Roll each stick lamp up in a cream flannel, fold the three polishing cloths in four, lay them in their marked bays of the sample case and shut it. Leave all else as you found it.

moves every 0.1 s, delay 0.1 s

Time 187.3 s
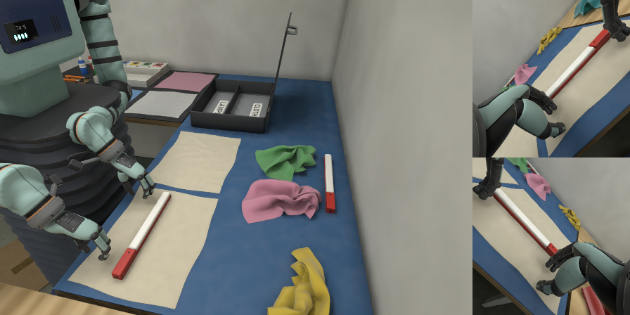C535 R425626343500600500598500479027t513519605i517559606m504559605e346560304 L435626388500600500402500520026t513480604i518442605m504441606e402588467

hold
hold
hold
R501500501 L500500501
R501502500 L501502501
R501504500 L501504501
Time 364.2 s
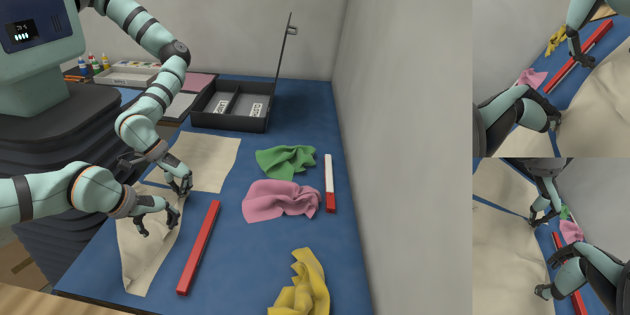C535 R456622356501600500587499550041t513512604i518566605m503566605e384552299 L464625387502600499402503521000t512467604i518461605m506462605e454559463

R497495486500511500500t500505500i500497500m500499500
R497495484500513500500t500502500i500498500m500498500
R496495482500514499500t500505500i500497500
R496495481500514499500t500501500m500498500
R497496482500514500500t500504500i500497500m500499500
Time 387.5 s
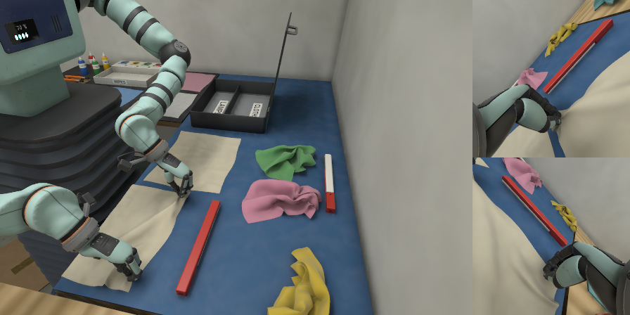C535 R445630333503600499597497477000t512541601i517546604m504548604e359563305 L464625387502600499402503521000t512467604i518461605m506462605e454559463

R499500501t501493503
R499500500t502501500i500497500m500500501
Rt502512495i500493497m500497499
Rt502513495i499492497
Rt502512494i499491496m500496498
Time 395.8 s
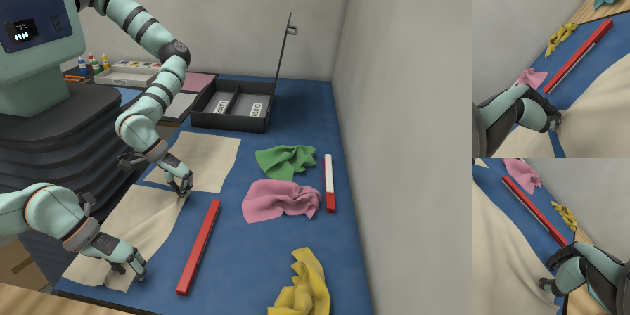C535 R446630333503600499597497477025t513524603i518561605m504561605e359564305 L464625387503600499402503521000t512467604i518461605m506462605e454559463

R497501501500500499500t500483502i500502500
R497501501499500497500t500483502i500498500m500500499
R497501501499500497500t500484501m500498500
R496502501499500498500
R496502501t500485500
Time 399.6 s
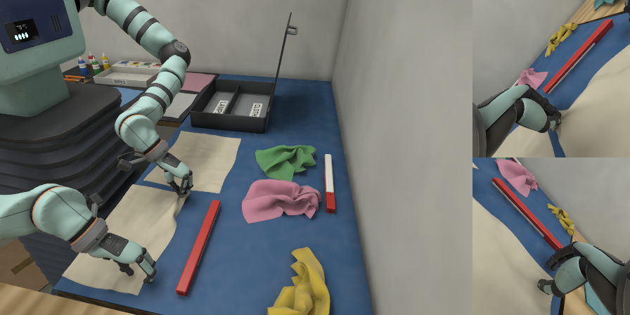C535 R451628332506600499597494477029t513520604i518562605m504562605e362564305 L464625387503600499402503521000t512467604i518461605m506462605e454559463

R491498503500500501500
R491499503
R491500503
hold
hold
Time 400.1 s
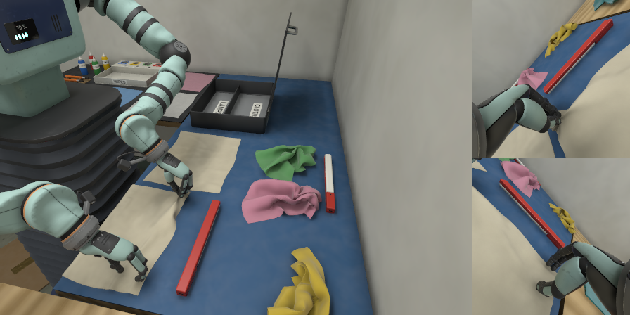C535 R446628333505600499597495477031t513518604i518562605m504562605e359563305 L464625387502600499402503521000t512467604i518461605m506462605e454559463

hold
R498500502500500501500t500498501i500501500m500501500
R496501502t500497501i500502500m500502500
R496500502
R496500502t500499500
hold
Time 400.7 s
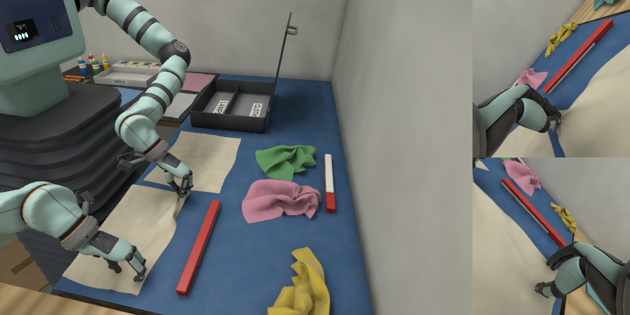C535 R446628333504600499597496477035t513515605i518563605m503563605e358564305 L464625387503600499402503521000t512467604i518461605m506462605e454559463

hold
hold
R499499501
R499500501
R499501501
R499501501
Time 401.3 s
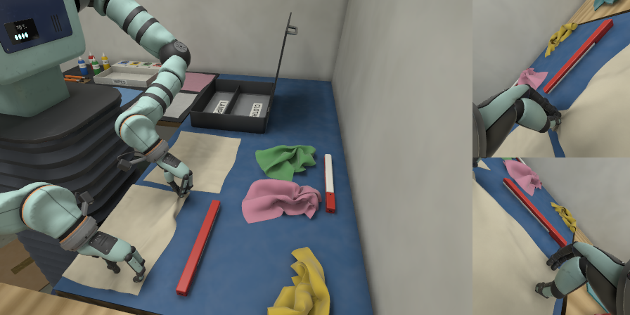C535 R445629333504600499597496477036t513515605i518563605m503564605e358564305 L464625387503600499402503521000t512467604i518461605m506462605e454559463

hold
R500502501
hold
R499501500500500500500t501499500
R499501500
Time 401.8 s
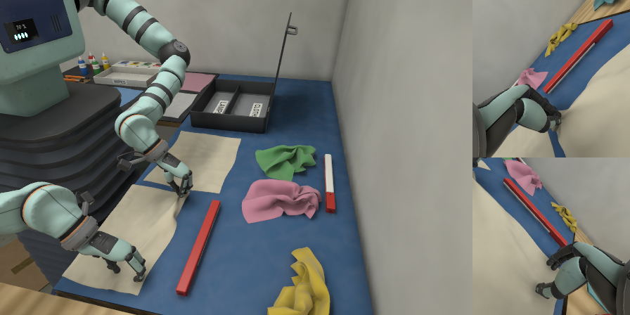C535 R445629333504600499597496477036t512515604i518563605m503564605e358564305 L464625387503600499402503521000t512467604i518461605m506462605e454559463

hold
R499501501
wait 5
R499502501t501500501
Rt501502501i500498500m500498500
Rt501506499i500496499
R499501501t501513498i500491499m500495499
Rt502517496i500490498m500494498
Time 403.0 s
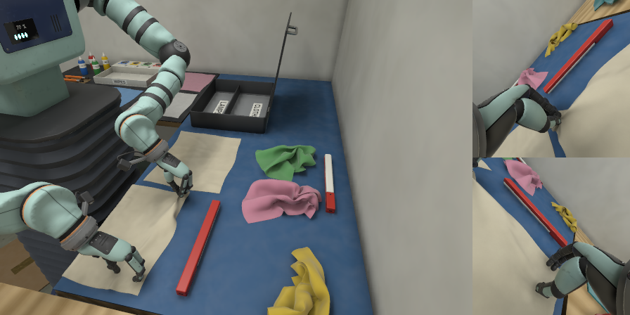C535 R445629333503600499597497478033t512516604i518561605m503562605e358564305 L464625388503600499402503521000t512467604i518461605m506462605e454559463

Rt502517496i500491498
R501501500t502514497i500494499m500495500
Rt499492503i500505502m500501502
R499500501t499487504i500507503
Rt499490503i500506502m500501502
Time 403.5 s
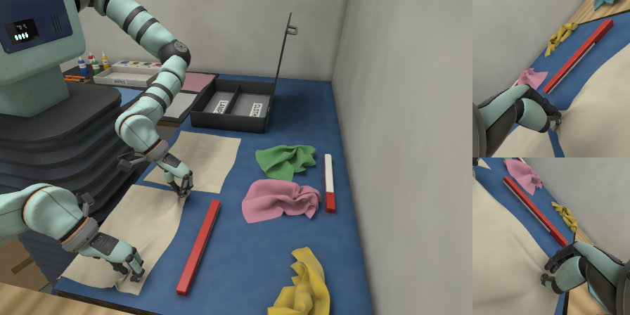C535 R445630333504600499597496478012t514530602i518553604m504556604e358564305 L464625387502600499402503521000t512467604i518461605m506462605e454559463

R498502501t500497501i500499500m500499500
Rt500503499i500496499m500497499
Rt500505499i500494499
Rt500507498i500493498m500497499
Rt501513496i500489497m500496499
Rt501515495i499487496m500495499
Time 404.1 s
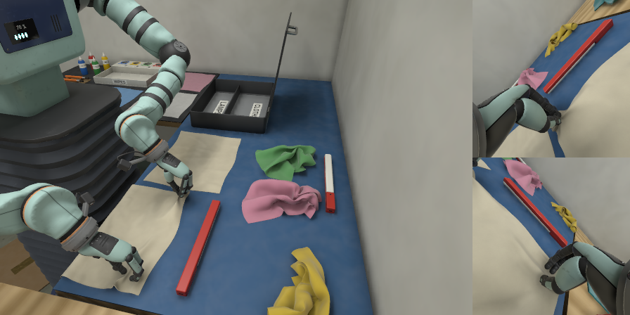C535 R445630333504600499597496477011t513530603i518554605m504554604e358564306 L464625387503600499402503521000t512467604i518461605m506462605e454559463

Rm500495499
Rt501507497i499489496m500496499
Rt501505498m500496499
Ri500490496
R498502501t501505498
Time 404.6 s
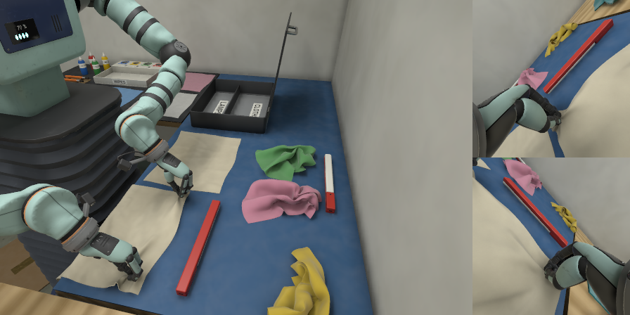C535 R445630333504600499597496477000t513542599i517548604m503548603e358564306 L464625387503600499402503521000t512467604i518461605m506462605e454559463

R498503501i500490497m500498500
Rt501503499m500499500
Rt501504499
Rt502506498i499489496m500498499
Rt502507497
R497502501t502507497i499488496
Rt502507497m500497500
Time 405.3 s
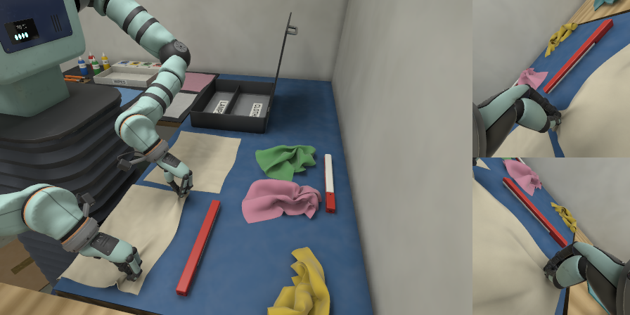C535 R446630333505600499597495477000t513543600i517547604m503546603e358564306 L464625388503600499402503521000t512467604i518461605m506462605e454559463

hold
Rt502508497i500487495
Rm501497499
Rt502509496
Ri500486495
Ri500486494m500497498
hold
Rm500496498
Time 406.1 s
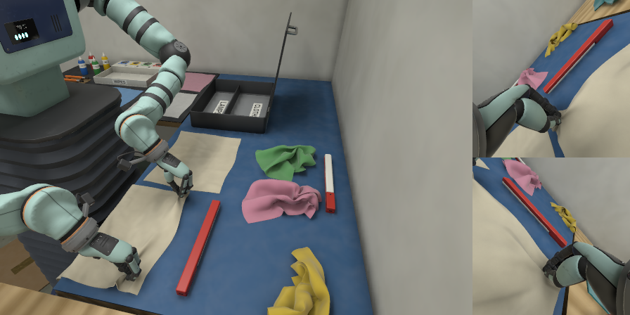C535 R446630333505600499597495477000t513543600i519546605m504545603e358564306 L464625387503600499402503521000t512467604i518461605m506462605e454559463

R498499502500500502500t502509496 L500496501
R499494502501500503500 L500493501500500501500
R502489500501500503500 L501491501
R505485498500500503500 L502491500500500502500
R508486497500500504500t502510495 L505492500501500502500
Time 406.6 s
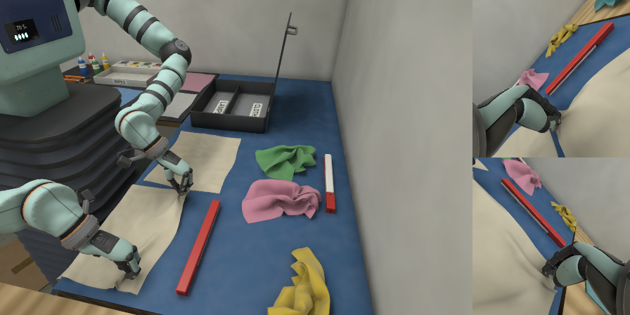C535 R446627333501600500597499477000t513543601i519545604m504544603e359563304 L464623387501600500402501521000t512467604i518461605m506462605e454558463

R511489496501500504500t500490504i498502501m500503502 L507493499501500503500
R510493497t500494504i498498501m500499502 L507495499
R504496500500500501500i499497501m500498502
Rt500497501i499496499m499500500
Rt501509497i499491496m500496498
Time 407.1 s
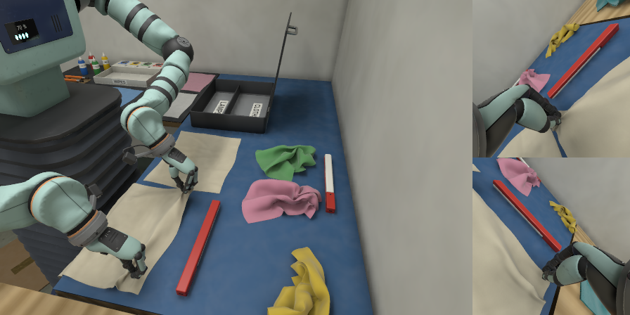C535 R450623331496600501597504477000t512537604i518546606m504544606e365561302 L467621386498600501402498521000t512467604i518461605m506462605e456556463

Rt501504499i499495498m500498499
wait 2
Rt502504499
Rt501503499i501499500
hold
Ri501500500
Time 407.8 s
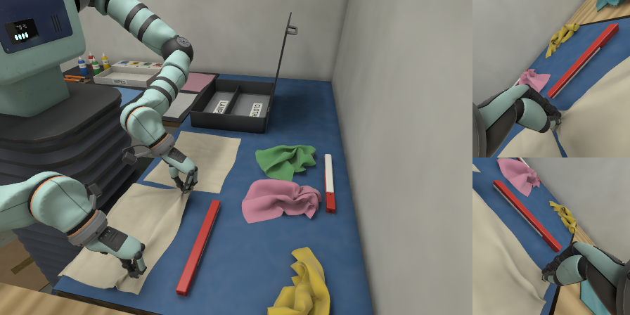C535 R450623331496600501597504477000t511535605i517542605m503543605e365561302 L467621387498600501402498521000t512467604i518461605m506462605e456556463

R498499501t501501499i500501500m500500499
R497500502500500499500t501499500m500501500
R495500503499500498500t501493500i500509501m500506500
R494500503499500497500t501497500i500506501m500502500
R494500503t501494500i501509500m500506500
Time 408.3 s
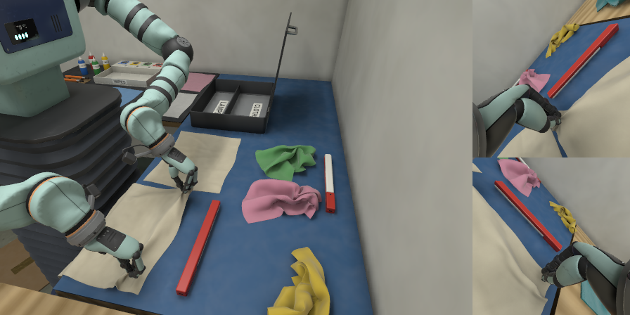C535 R449624332498600500597502477000t512534605i518543606m503544605e363561303 L467621387498600501402498521000t512467604i518461605m506462605e456556463

R494501503499500498500t500499500i500505500m500501500
R494501503499500497500t500495500i500506499m500506500
R494500503500500497500t500499500i499501499m500501500
R495500502500500498500t500494500i500505499m500507500
R496500502t500490500i500510500m500510501
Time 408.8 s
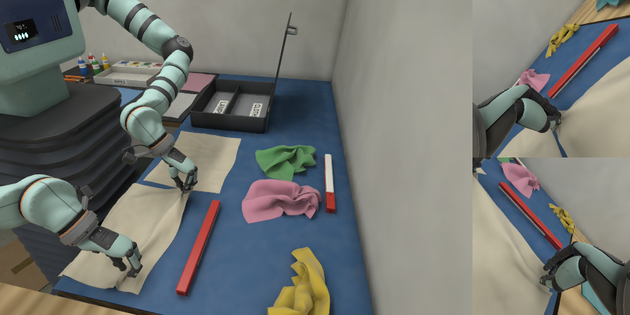C535 R446625333503600499597497477010t512528604i518551606m503550605e359562304 L467621387498600501402498521000t512467604i518461605m506462605e456556463

R498500502500500499500t500488500i500512500m500512500
hold
Rm500504500
R499498501
hold
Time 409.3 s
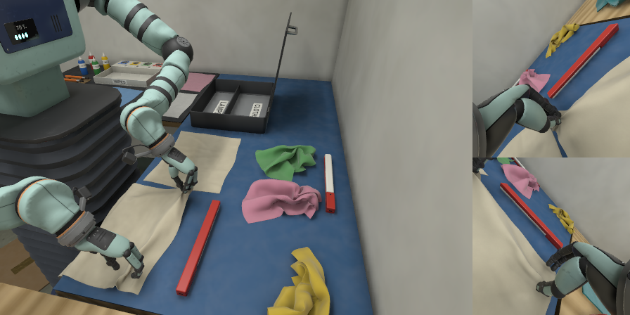C535 R445625333504600500597496477033t512517604i518562605m503562605e358563304 L467621387498600501402498521000t512467604i518461605m506462605e456556463

R498502502
R498505502499500500500
R499506502
R499505502
R499503502
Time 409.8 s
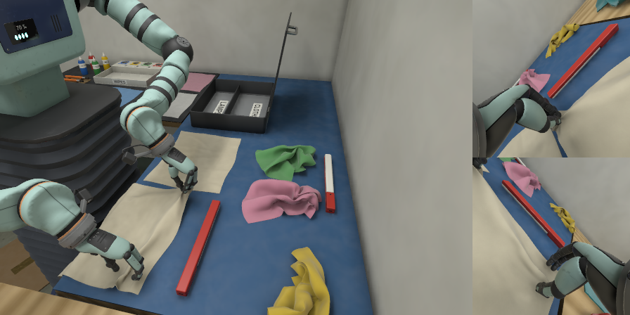C535 R445628333504600499597496477034t512516604i518562605m503563605e357564305 L467621387498600501402498521000t512467604i518461605m506462605e456556463

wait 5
R499499501
hold
hold
R500499501
R500500501
hold
Rt501503500i500499500m500499500
Rt501508499i500496499m500497499
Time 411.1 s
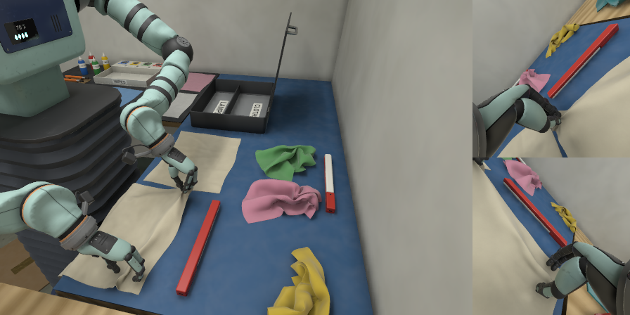C535 R445629333504600499597496477034t512516604i518562605m503563605e357564306 L467621387498600501402498521000t512467604i518461605m506462605e456556463

R499499501t501513498i500492499m500496499
Rt501513498m500496499
R500499501t501511498i500493499m500496500
Rt500494502i500503501m500500501
R499499501t500493502i500503501m500500501
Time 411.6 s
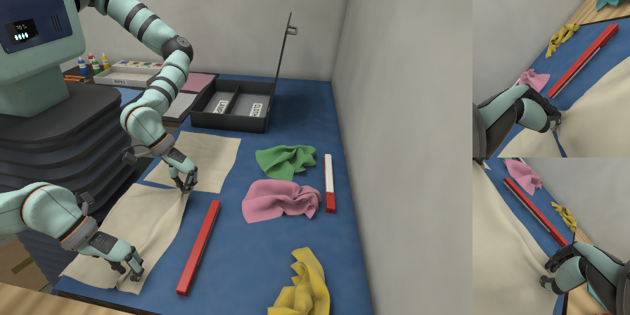C535 R445629333504600499597496477014t513529602i518554604m503557605e357565306 L467621387498600501402498521000t512467604i518461605m506462605e456556463

hold
R499500501t500498500i500499500
Rt500503499i500496499m500498499
Rt500507499i500494499m500497499
Rt500508499m500497499
Rt501510497i500495498m500497499
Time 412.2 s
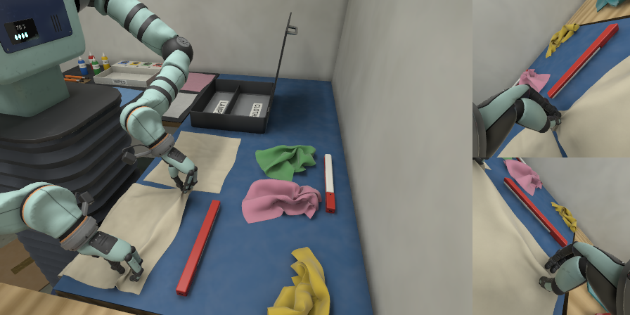C535 R445629334504600499597496477015t513527603i518553604m503556605e357565306 L467621387498600501402498521000t512467604i518461605m506462605e456556463

Rt501509497i500495498m500496499
Rt501507498
hold
R499499501i500498500m500498500
R499500501t500503499
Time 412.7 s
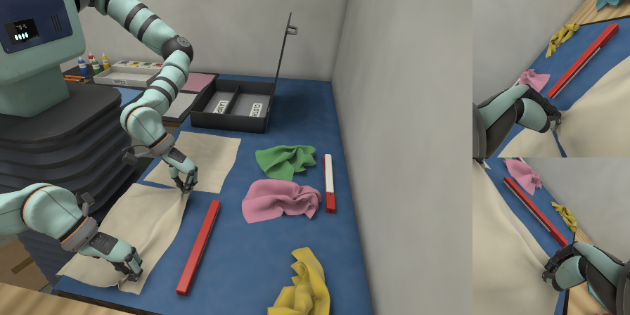C535 R445630333504600499597496477001t514536601i518549603m503552604e357565306 L467621387498600501402498521000t512467604i518461605m506462605e456556463

Rt500502499
R499501501t500501500
Rt500500501i500499500
Rt499499501i500500501m500500501
Rt500502499i500498500m500498500
Rt500504499i499496500m500497500
R499501501t500505498i499496499
R499500501
Rt500507498i500495499m500497500
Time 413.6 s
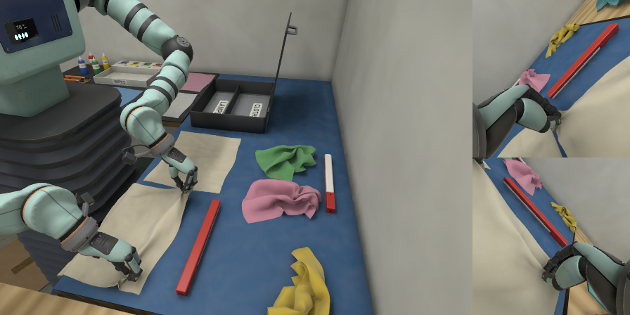C535 R445630333504600499597495477000t514536602i517547604m503550604e357565306 L467621387498600500402498521000t512467604i518461605m506462605e456556463

hold
hold
Rt501508497i500494498m500498499
R499500501
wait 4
R501495501500500501500 L500498501
R503490500500500502500 L501497501500500499500
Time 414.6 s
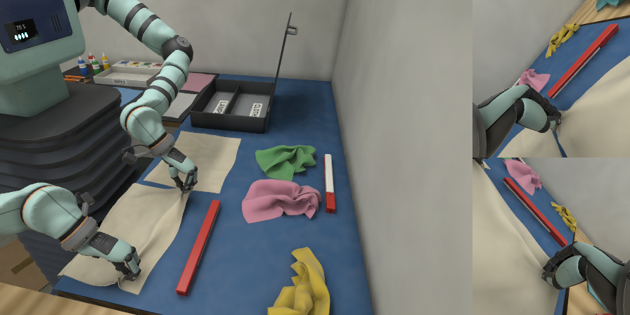C535 R445630333504600499597496477000t514536603i518547604m503546603e357565306 L467621387498600501402498521000t512467604i518461605m506462605e456556463

R505485498500500503500 L501496501
R506483498 L501496501499500499500
R507484499501500502500 L501496500
R508485499 L502496500500499499500
R512486497 L504494500
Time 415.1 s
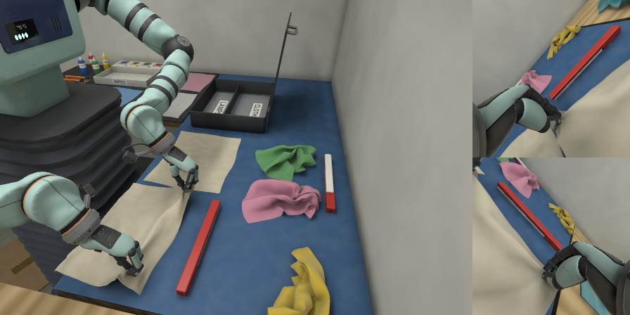C535 R448623332500600500597500477000t513536603i518547604m503546603e361562303 L468620386499600500402499521000t512467604i518461605m506462605e456555463

R515488496500499500500 L507493499
R519488495 L512492498
R521488495 L515491497
R523489495500499500500 L517491497
R523491495 L518491496
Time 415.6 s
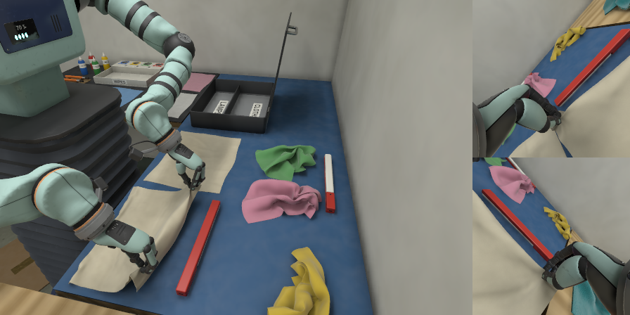C535 R457617330499600500598501478000t513536603i518547604m503546603e369560302 L473617385500600500402500521000t512467604i518461605m506462605e458553462

R522493495 L517492496
R520495496 L515495497e504491495
R517498497 L514498497
R515501497 L514501498
R515504497 L513504498
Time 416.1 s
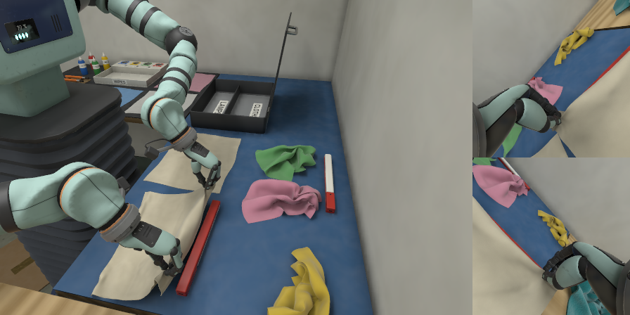C535 R469615327499600500598501479000t513536602i518547604m503546603e379559303 L483614382500600500402500521000t512467604i518461605m506462605e460549460

R513506498 L512506498
R510507498 L510507499
R508507499 L507508499
R504508500 L504509500
R502508501 L502508501
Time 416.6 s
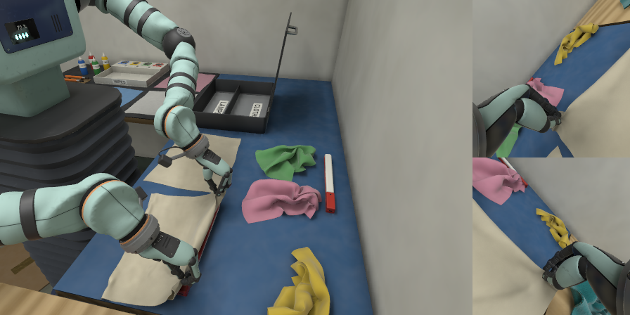C535 R476619325499600500598501479000t513537602i518547604m503546603e385560305 L489619381500600500402499521000t512467604i518461605m506462605e458549456

R501508501 L501507501
R500506500 L500507501
R499503501 L500504501
hold
hold
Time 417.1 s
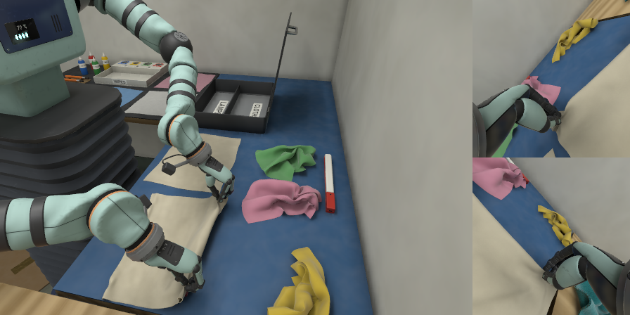C535 R477623325499600500598501479000t513537602i518547604m503546603e385562307 L490623381500600500402500521000t512467604i518461605m506462605e457551455

hold
R503497500499500499500 L503496500499501498500
R506495499499500498500 L507494499499502497500
R509494499499500497500 L510493498499502496500
R510493499499500496500 L512492497498501495500
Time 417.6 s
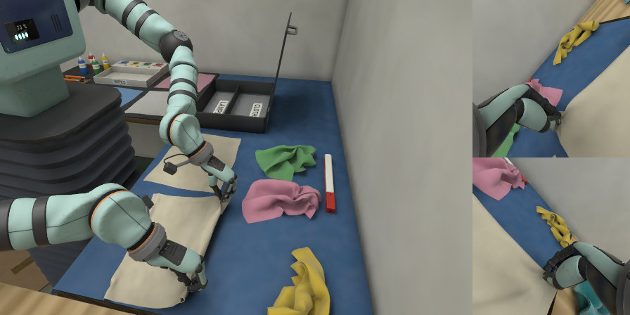C535 R479623324501600499598498479000t513537602i518547604m503546603e386562308 L493622380503600500403503522000t512467604i518461605m506462605e457551455

R511492499499500496500 L512491497498501495500
R511493498499500496500e508496500 L512491497499502494500
R511493498499500496500e508496500 L514490498499503494500
R512493498499500496500e508499502 L515489497498503494500
R513494498499500496500e509500503 L516488497498502494500
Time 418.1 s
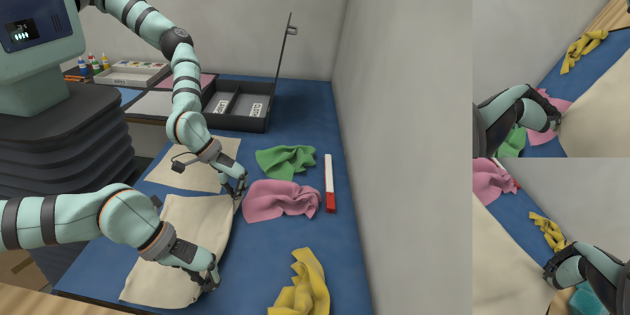C535 R486620323509600498597491479000t513537602i518547604m503546603e389561308 L501618378513599497404513526000t512467604i518461605m506462605e458548453

R513494498499500496500e509500504 L516487497498502494500
R513494498499500496500e509500505 L516486497497503493500
R512494498499500496500e508500504 L515487497498503493500
R510494498499500497500e507500503 L513489497498502495500
R507495499499500498500 L510491498498501496500
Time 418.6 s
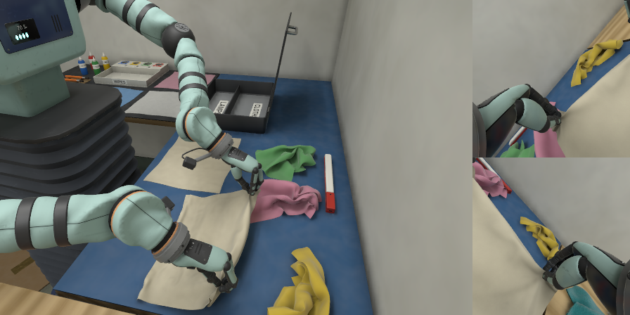C535 R494618321515599496597484479000t513537602i518547604m503546603e393561310 L510611375524597492408525530000t512467604i518461605m506462605e459545452

R504496501 L505494500
R501498501500500499500
hold
hold
hold
R495492502 L494494503500499500500e502496501
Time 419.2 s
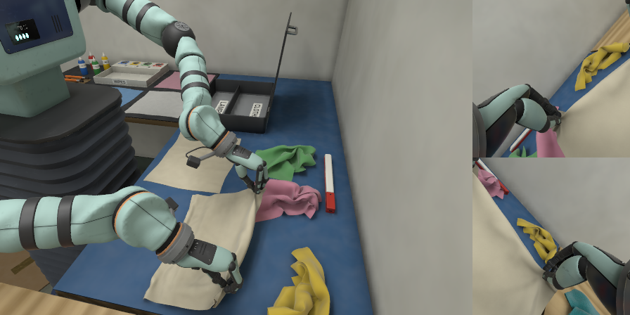C535 R495617320517598496596482479000t513537602i518547604m503546603e395561310 L512610375526596491409528530000t512467604i518461605m506462605e460545452

R491485503 L489490504501498501500
R488480504 L485486505501497501500
R486479504 L483485506500496502500
R485478505 L482484506500497502500
R484479505 L481485506501498502500
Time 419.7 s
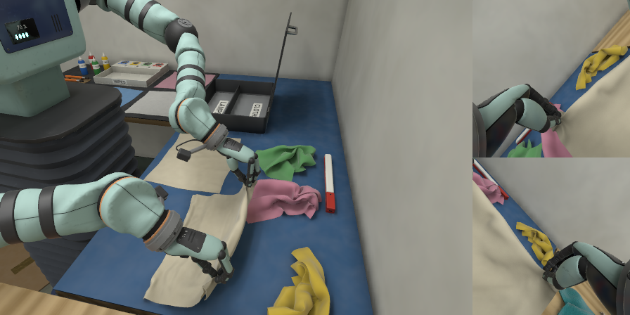C535 R491610321517598496596482479000t513537602i518547604m503546603e390559307 L507605376525597493407526526000t512467604i518461605m506462605e461543456

R482481505 L480485507501498502500
R480483506 L478485507501498502500e503499508
R477483506 L475485508501499502500e503498507
R475484507 L473485508501499503500e502500508
R475484507 L473485508e501501507
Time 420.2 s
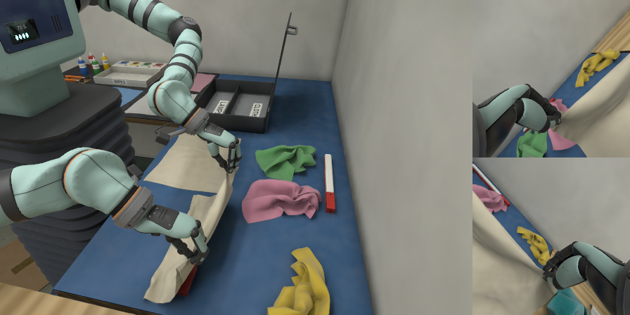C535 R480600324517598496596482479000t513537602i518547604m503546603e381557302 L495597380522597495405523524000t512467604i518461605m506462605e463543461

R476484507 L475485508501500502500
R480484506 L478485506501500503500
R483484505 L481484505501499503500
R487482504 L485483505
R490480503500500501500 L488482504500499502500
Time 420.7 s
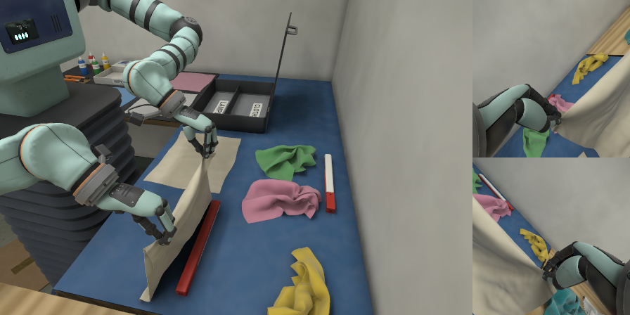C535 R468592327517598496596482479000t513537602i518547604m503546603e373554298 L482589383517598496404518523000t512467604i518461605m506462605e463544464

R492479503 L490480504
R493478502500500502500 L491479503501499501500e503493498
R493479502 L492480503501499501500e503492497
R494480502500500501500 L492481503
R495483501501500501500e503486494 L493483502500500501500
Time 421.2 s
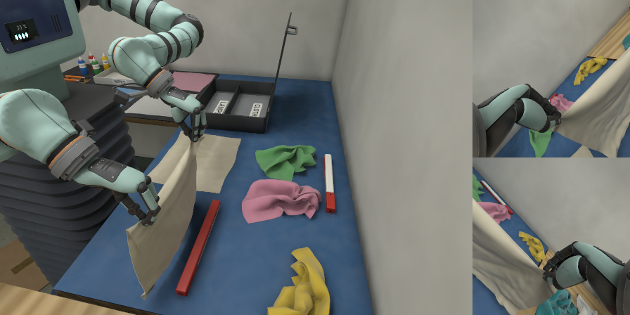C535 R464581328515599496597484479000t513537602i518547604m503546603e372547294 L477579384515599497404515522000t512467604i518461605m506462605e464542464

R496486501 L495486502
R497492502500500501500 L497492502
R499496502
hold
hold
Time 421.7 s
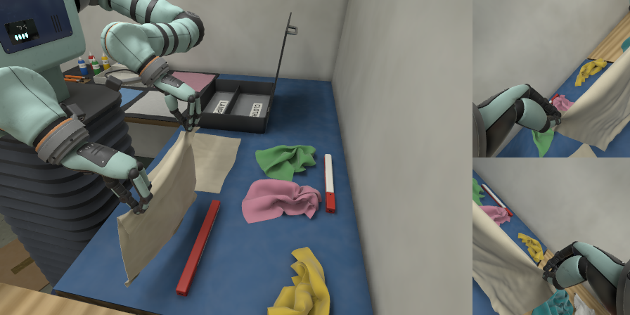C535 R462576328514599497597486479000t513537602i518547604m503546603e372543292 L475574385514599497403514522000t512467604i518461605m506462605e465540464

L499499501500499500500
hold
L499498502500500500500
hold
hold
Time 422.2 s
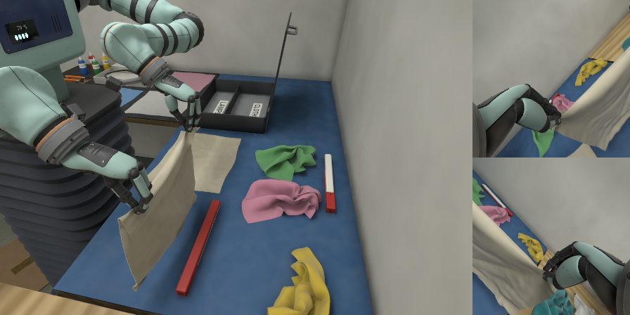C535 R462576328514599497597486479000t513537602i518547604m503546603e372543292 L475574385514599497403514521000t512467604i518461605m506462605e465540463

hold
hold
hold
hold
hold
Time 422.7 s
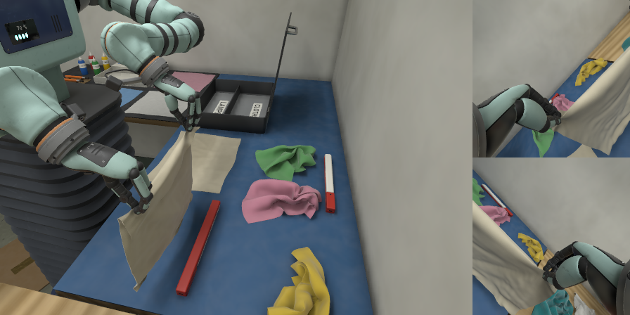C535 R462576328514599497597486479000t513537602i518547604m503546603e372543292 L475574385514599497403514521000t512467604i518461605m506462605e465540464

hold
hold
hold
hold
hold
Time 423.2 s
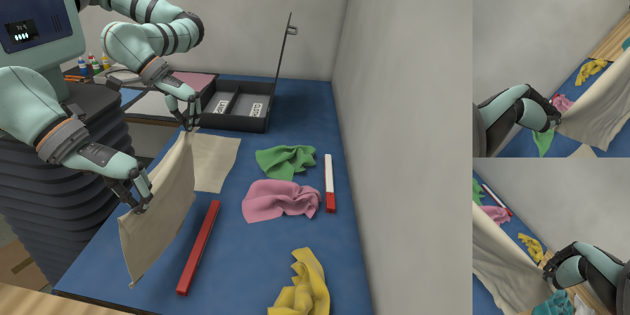C535 R462576328514599497597486479000t513537602i518547604m503546603e372543292 L475574385514599497403514521000t512467604i518461605m506462605e465540464

hold
hold
R499509502 L499502502
R499519504 L499506503
R499523504 L499508504500499500500
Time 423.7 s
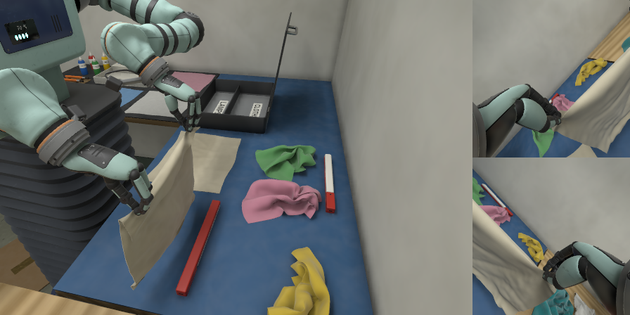C535 R462578328514599497597486479000t513537602i518547604m503546603e372544293 L475574385514599497403514521000t512467604i518461605m506462605e465541464

R499524503 L500509504
R501520502 L501510502
R503516501 L503511501
R506514500 L506513500
R508513499 L509514499
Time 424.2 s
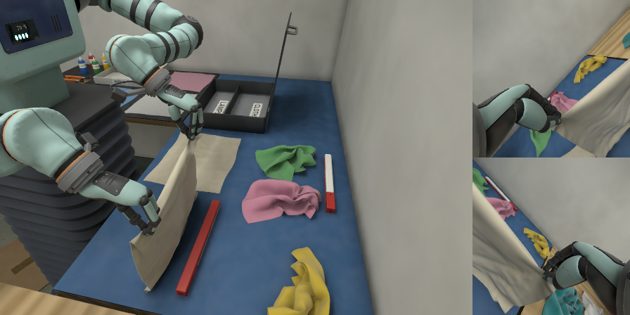C535 R463590329514599497597486479000t513537602i518547604m503546603e371551296 L475580386514599497403514520000t512467604i518461605m506462605e464543465

R510512499 L510514498
R510512498 L511515498
R511514498 L513516498
R513515498 L515517497499501499500
R514516497 L518518496499501498500e500498497
